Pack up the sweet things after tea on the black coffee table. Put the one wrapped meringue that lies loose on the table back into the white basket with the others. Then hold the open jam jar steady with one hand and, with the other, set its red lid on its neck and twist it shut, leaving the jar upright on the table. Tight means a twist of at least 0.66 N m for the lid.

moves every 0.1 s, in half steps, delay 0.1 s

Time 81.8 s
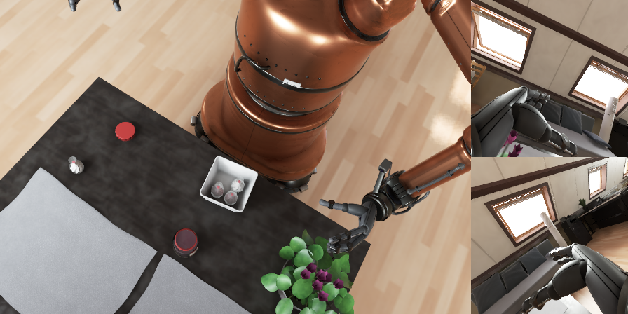C566 R444690422502503400401489497081t513490603i518589604m503590605r489590602e463622488 L572694300400505501502541591080t513510603i518411604m503411605r489410602e638635337

hold
R500504500 L500504500
R500518500e500520500 L500518500e500520500
R500536500e500536500 L500536500e500536500
R500546500e500546500 L500546500e500546500
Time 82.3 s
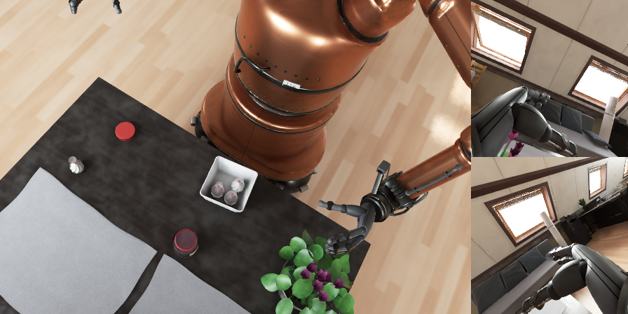C566 R444694422503503400401489497081t513490603i518589604m503590605r489590602e463626488 L572699300400505501502541591080t513510603i518411604m503411605r489410602e638639337

R500546500e500546500 L500544500e500546500
R501540502e500540500 L500540500e500540500
R501526502e503528501 L500528500e500528500
R500510500
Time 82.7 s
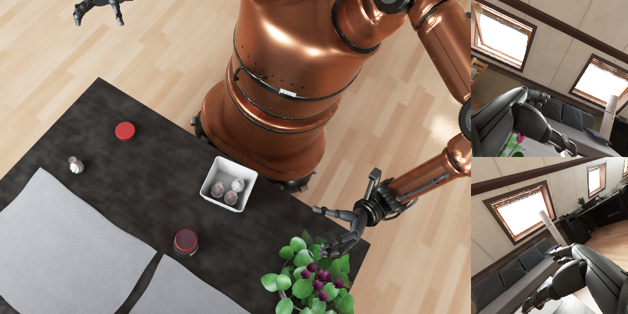C566 R444703422502503400401489497081t513490603i518589604m503590605r489590602e463635488 L572707300400504501502541591080t513510603i518411604m503411605r489410602e638648337

hold
hold
hold
hold
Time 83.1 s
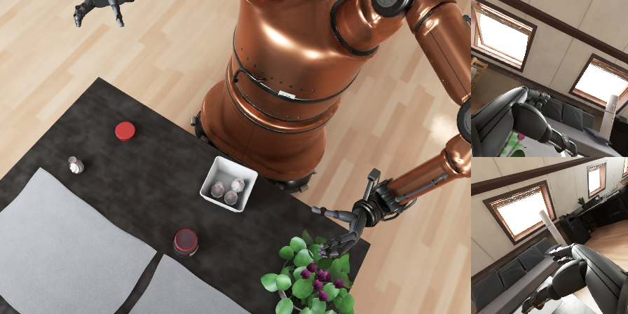C566 R444703422502503400401489497081t513490603i518589604m503590605r489590602e463635488 L572707300400504501502541591080t513510603i518411604m503411605r489410602e638648337

R496512486506502498500t500506501i500494501m500493500r500493500
R491524470515506498500t500505501i500496501m500498500r500494500
R487536456522510498500t500522504i500487503m500492501r500493500
R485544446527512497500t500511500i500490500m500491500r500492500
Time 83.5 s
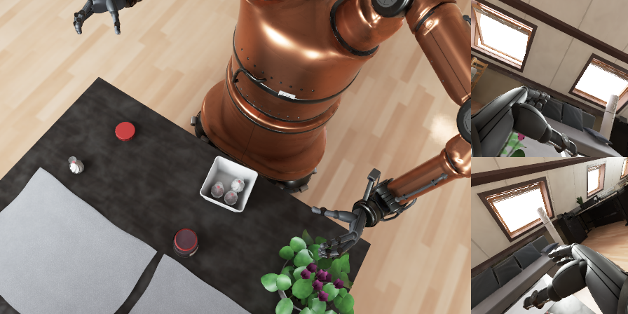C566 R442708416498513401400490500074t513497605i518583606m503585606r490584602e461636484 L572708300400504501502541591080t513510603i518411604m503411605r489410602e638648337

R482548438529514498500t500509499i500490499m500489499r500488500
R480550435531514497500t500501498i500495498m500489499r500488500
R480552435533514496500t500505499i500491499m500488500r500488500
R480552435533514496500t500504499i500495500m500489500r500495500
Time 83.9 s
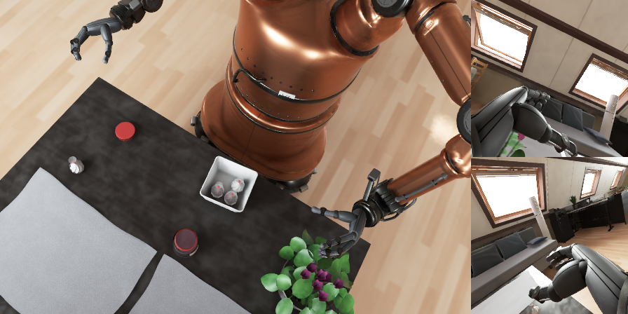C566 R437721402489536407401492509051t513507605i518571605m503571605r490570602e458639471 L572707300400504501502541591080t513510603i518411604m503411605r489410602e638648337

R480552435534514498500t500504500i500494500m500495500r500495500
R480554435534514498500t500504500i500496500m500496500r500496500
R480554435533516496500t500504500i500496500
R481554436533516496500t500504500
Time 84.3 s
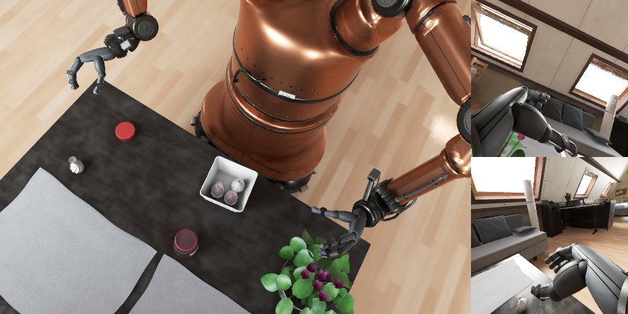C566 R432733388481558420402491517039t513513604i518564605m503564605r490564602e457644454 L572707300400504501502541591080t513510603i518411604m503411605r489410602e638648337

R480556439533514496500t501510499i500494500m500497500
R479560440533514496500t500502500i500499500m500500501
R478564443531514497500i500501500m500501500
R480564446527514497500m500501500
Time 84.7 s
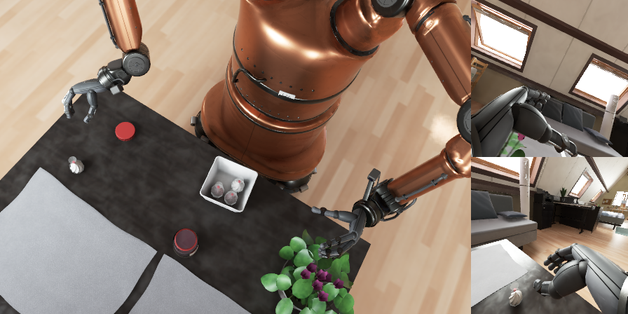C566 R428747375476575439404489525032t513517604i518562605m503563606r490563602e460651435 L572708300400505501502541591080t513510603i518411604m503411605r489410602e638648337

R481562455518508498500
R485556465t500499500
R487544475
R491532482
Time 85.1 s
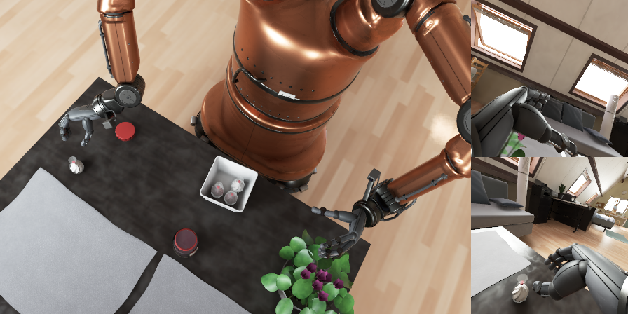C566 R424760366474580446404488527035t513516604i518563605m503563605r490563602e465663425 L572708300400505501502541591080t513510603i518411604m503411605r489410602e638648337

R496516493
R499504498
hold
hold
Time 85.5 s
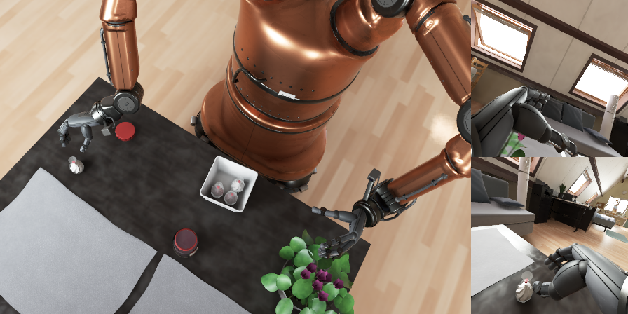C566 R424762365474580446405488527035t513516604i518563605m503563605r490563602e466665424 L572708300400504501502541591080t513510603i518411604m503411605r489410602e638648337

R499512491
R497526483
R494536475
R491540470500502500500
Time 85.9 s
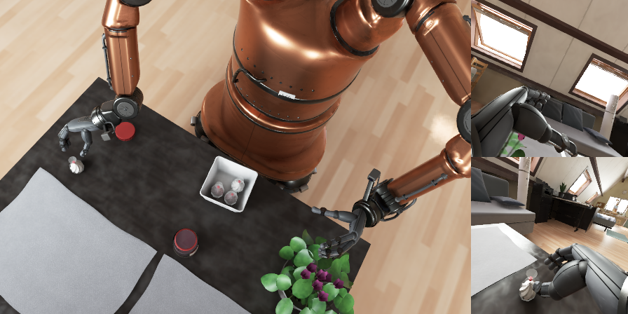C566 R423767362474580446405488527035t513516604i518563605m503563605r490563602e468671422 L572708300400504501502541591080t513510603i518411604m503411605r489410602e638648337

R491536475
R494524483
R497510492
R499502498
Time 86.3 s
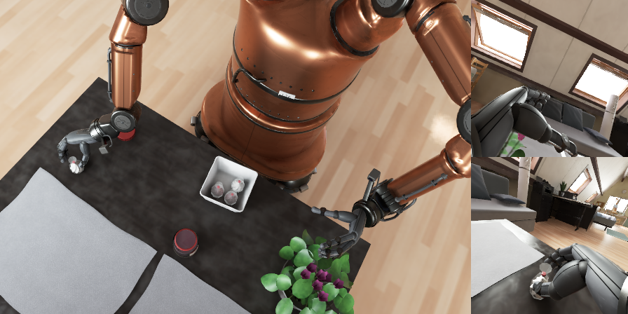C566 R421773358474580446405488528035t513516604i518563605m503563605r490563602e473679419 L572708300400504501502541591080t513510603i518411604m503411605r489410602e638648337

hold
Rt500505500i500495500m500495500r500495500
hold
Rm500495500r500495500
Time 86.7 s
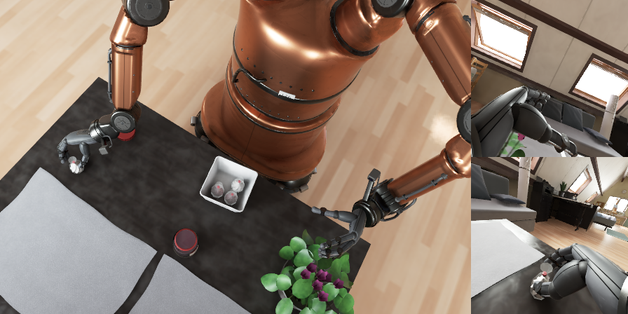C566 R421773358474580446405488528028t513519604i518560605m503560605r490560602e473679419 L572708300400504501502541591080t513510603i518411604m503411605r489410602e638648337

Rt500504500i500495500m500495500r500495500
Rt500504500m500495500r500495500
Ri500495500m500495500r500495500
Rt500504500i500495500m500495500r500495500
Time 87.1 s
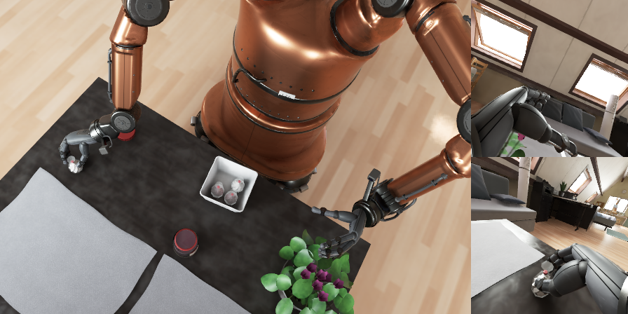C566 R421773358474580446405488528020t513522604i518555605m503555606r490554602e473679419 L572708300400504501502541591080t513510603i518411604m503411605r489410602e638648337

Rt500499500i500495500m500500499r500495500
Ri500495500m500500499r500494500
Ri500495500r500494500
Ri500495500r500494500
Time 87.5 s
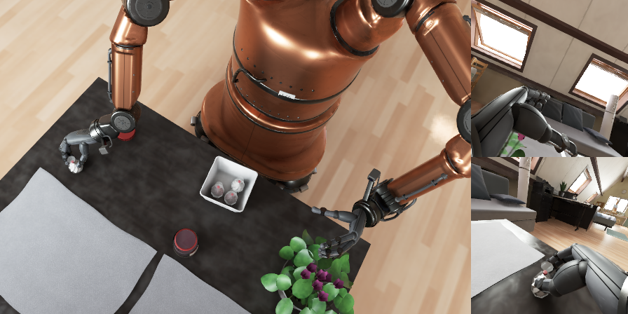C566 R421773358474580446405488528018t513521605i518549605m503554605r489548603e473679419 L572708300400504501502541591080t513510603i518411604m503411605r489410602e638648337

Ri500495500r500499500
Ri500494500
Rt500506499i500498499r500499499
Rt500512498i500497498m500498500r500498499
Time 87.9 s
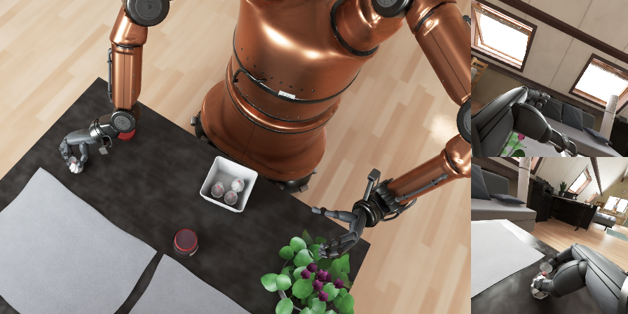C566 R421773358474580446405488528018t513520605i518546607m503554605r489546602e473679419 L572708300400504501502541591080t513510603i518411604m503411605r489410602e638648337

Rt500513497i499496497m500498499
Rt500514496m500498499
Rt499511497
Rt499508498i500496498r501497499
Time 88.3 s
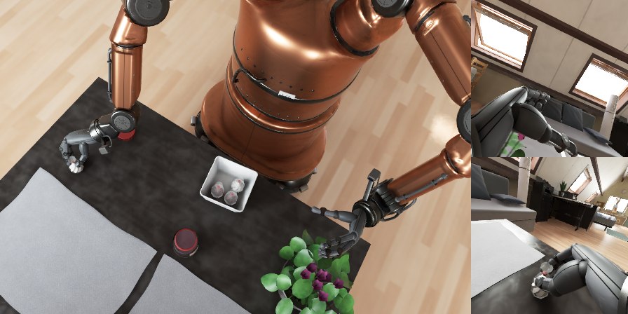C566 R421773358474580446405488528011t515526603i517545605m503553604r489546602e473679419 L572708300400504501502541591080t513510603i518411604m503411605r489410602e638648337

Rt498506499i500495498m500498500r501496499
Rt498508498i500494497
Rt498507498i500495498r500497499
Rt499502500i500499500m500500499r500499499
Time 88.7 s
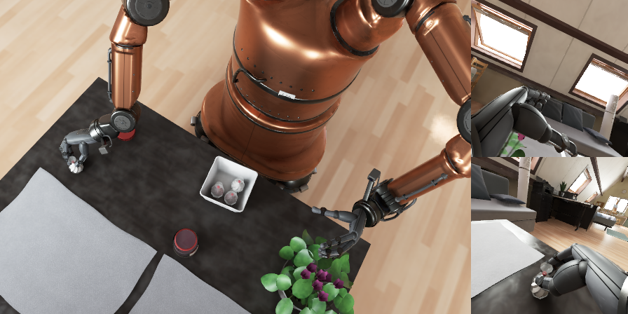C566 R421773358474580446405488528010t515525604i518544604m503552605r489546603e473679419 L572708300400504501502541591080t513510603i518411604m503411605r489410602e638648337

R501498497501498502500t500499500i500502501m500502500r500502500
R501496497t500497500i500504501m500504500r500504500
R501492497t500496499i500505500m500505500r500505500
R501494497t500497500m500502500
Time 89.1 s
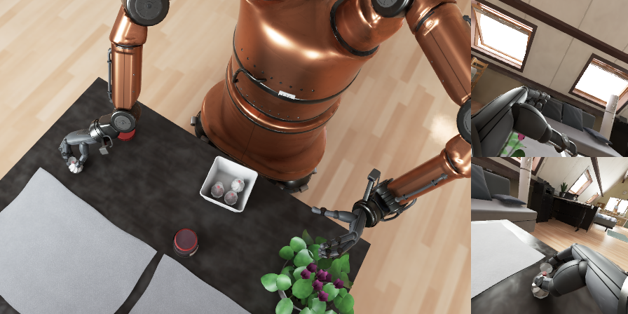C566 R421772357474580446405487527016t515523604i518548605m503555604r489549602e473678419 L572708300400504501502541591080t513510603i518411604m503411605r489410602e638648337

Rt499499500i500509500m500501500r500509500
Rm500501501
Rt498505501i500497501m500497501r500495500
Ri500495500r500494500
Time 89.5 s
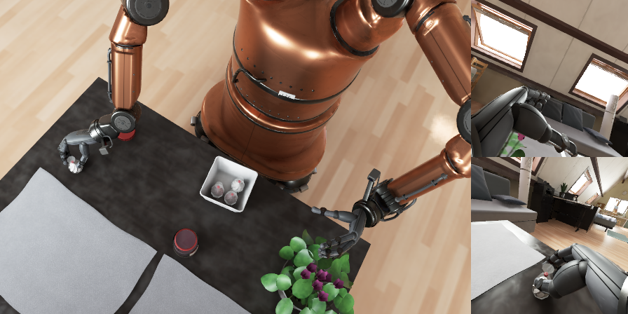C566 R422772357474580446405487527021t514522604i518555606m503556605r489555603e473678419 L572708300400504501502541591080t513510603i518411604m503411605r489410602e638648337

Rt499505500i500494499m500495500
Rt500506500i500492499m500495500r500494500
Rt500505500i500495500m500495500r500494500
Rt499500500i500495500m500499500r500494500
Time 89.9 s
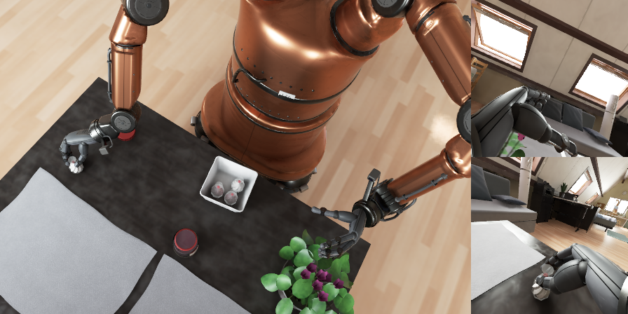C566 R421772357474580446405487527009t513527605i518547606m503551606r489546603e473678419 L572708300400504501502541591080t513510603i518411604m503411605r489410602e638648337

Rt500504498i500499499m500499499r501498499
Rt500510497i499497498m500499499r501498499
Rt501515495i499496497m500497498
Rt500509497i500498499m500498499
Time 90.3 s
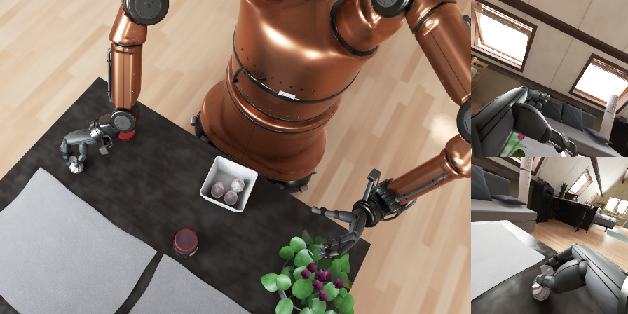C566 R421772357474580446405487527006t514528604i517545604m503550605r489546603e473678419 L572708300400504501502541591080t513510603i518411604m503411605r489410602e638648337

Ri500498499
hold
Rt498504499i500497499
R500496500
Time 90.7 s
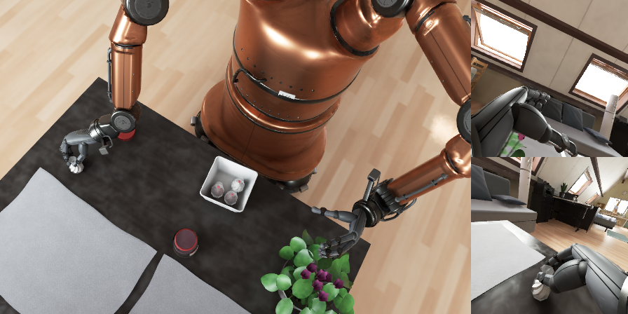C566 R421772357474580446405487527004t515531603i517545604m503550605r489546603e473678419 L572708300400504501502541591080t513510603i518411604m503411605r489410602e638648337

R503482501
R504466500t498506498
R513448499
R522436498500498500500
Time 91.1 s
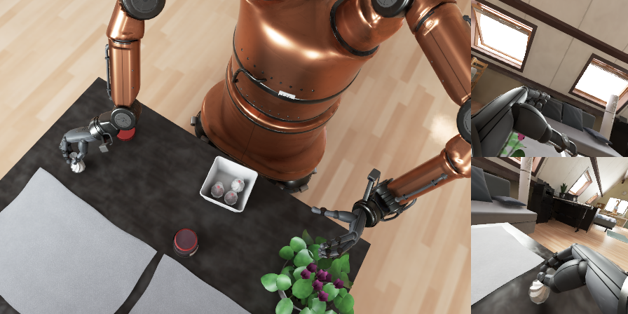C566 R423765357474580446405487527000t514534602i518544604m503549604r490544602e470670419 L572708300400504501502541591080t513510603i518411604m503411605r489410602e638648337

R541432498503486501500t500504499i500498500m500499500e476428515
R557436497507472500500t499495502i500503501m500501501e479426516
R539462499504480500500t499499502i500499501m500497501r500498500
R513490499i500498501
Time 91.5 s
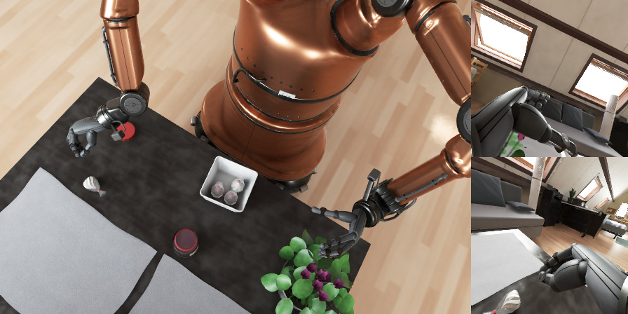C566 R432752357481582445402486514002t513532604i518545605m503548605r490543602e466656421 L572708300400504501502541591080t513510603i518411604m503411605r489410602e638648337

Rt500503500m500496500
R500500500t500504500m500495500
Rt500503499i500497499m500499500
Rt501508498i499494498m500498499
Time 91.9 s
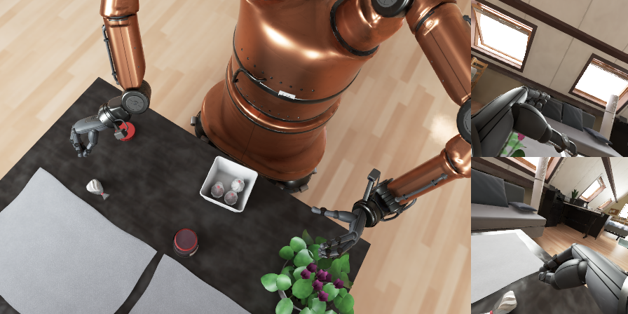C566 R433753356481582445402486514000t512534604i518543606m503543605r490542602e466656421 L572708300400504501502541591080t513510603i518411604m503411605r489410602e638648337

Rt502512495i499491496m500497498
Rt501506498i499495498m500499499
Rt501502499i500497499m501500500
Rt501499501i500501501m500502501
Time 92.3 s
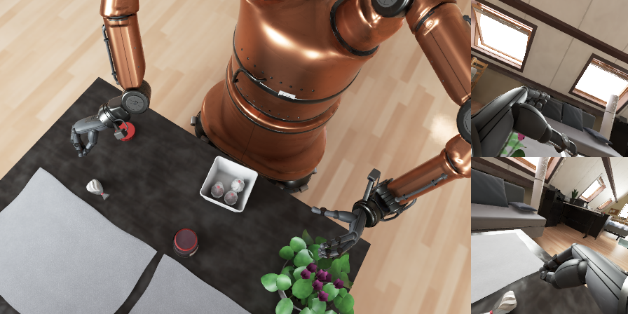C566 R433753356481582445402486514000t512536604i518543606m504543605r490542602e466656421 L572708300400504501502541591080t513510603i518411604m503411605r489410602e638648337

Rt501488503i501510503m500509503r501496496
Rt500475503i502529502m500526504r502488482
Rt501465501i502540500m501536502r502488465
Rt501466498i501533498m502534499r501495463
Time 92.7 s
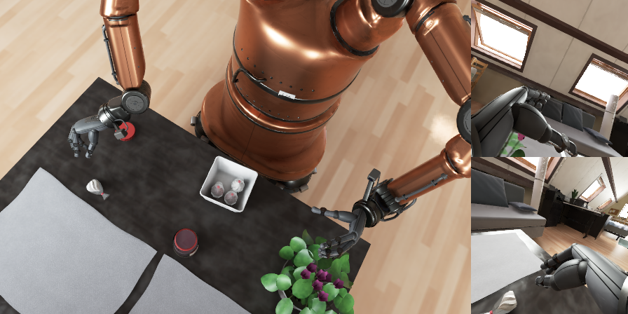C566 R433753356481582445402486514052t513508607i520573608m504572609r492528575e466656421 L572708300400504501502541591080t513510603i518411604m503411605r489410602e638648337

Rt500475496r500504473
Ri500511497m501512497
hold
Rt501500500i500502499m500501499
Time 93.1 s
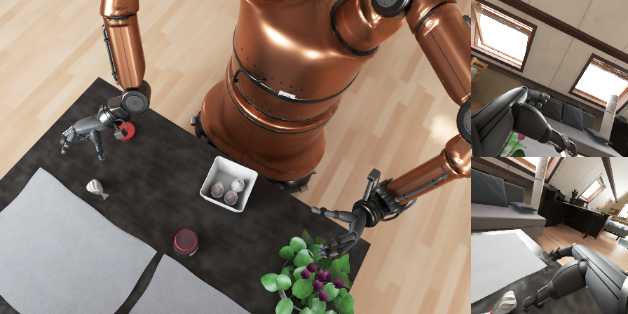C566 R433753356481582445402486514081t512490603i520587605m505588606r492533556e466656421 L572708300400504501502541591080t513510603i518411604m503411605r489410602e638648337

R504500495508494505500t500501500r500500499
R510504489519484512500i500498501m500498500
R511506484526480515500t500503501m500497500
R511508484526478515500t500504501i500496501m500498500
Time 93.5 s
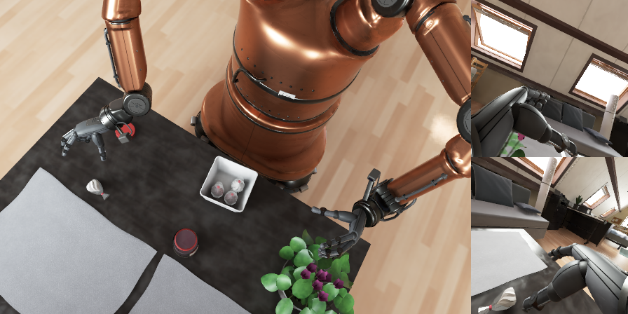C566 R434754354480586454402478502081t513492604i520586605m505587605r492533556e468656417 L572708300400504501502541591080t513510603i518411604m503411605r489410602e638648337

R514508484526478515500t500505501i500499500m500499500
R514508484527478516500t500509501i500497500m500498500r500500499
R513506483527480516500t500503500i500497500m500495500r500501500
R513508483527480513500t500503500i500496500
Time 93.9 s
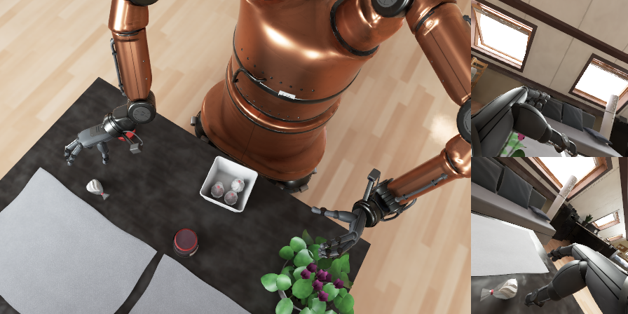C566 R437756351476592468407469481071t513500605i520582606m505584605r492534555e473656410 L572708300400504501502541591080t513510603i518411604m503411605r489410602e638648337

R513508483527478513500i500496500m500495500r500500501
R514508484526478515500t499500500i500501500m500499500
R514508484526480515500t500505500i500499500m500497500r500500499
R514508484526480515500t500503500i500497500m500495500r500500499
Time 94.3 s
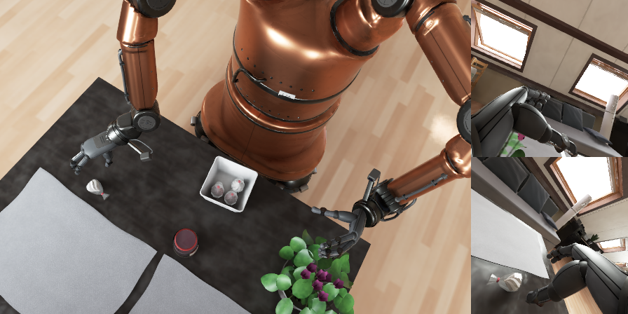C566 R440758348470594483416465459067t512500605i520581606m505580605r492534556e478656404 L572708300400504501502541591080t513510603i518411604m503411605r489410602e638648337

R513508483526478515500i500497500
R513508483526478515500t500502500i500497500m500495500r500500501
R514510484526478515500t500503500i500497500m500496500
R512510485527480516500
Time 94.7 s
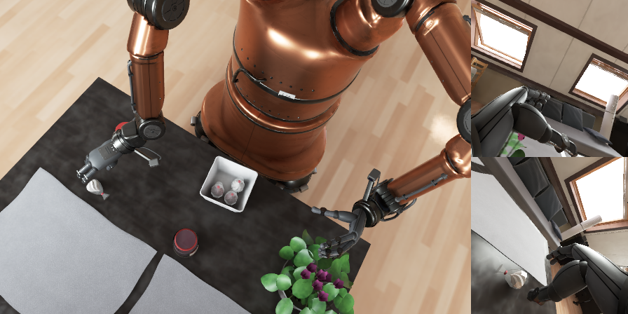C566 R442760345461592495428467439058t513504605i519576606m505574605r492534556e484658398 L572708300400504501502541591080t513510603i518411604m503411605r489410602e638648337

R510514486527480516500t500503500i500497500
R510516486526478515500i501497500
R510518489527478513500i501500500m500498500r500500499
R506518491526480515500t500499500m500499500
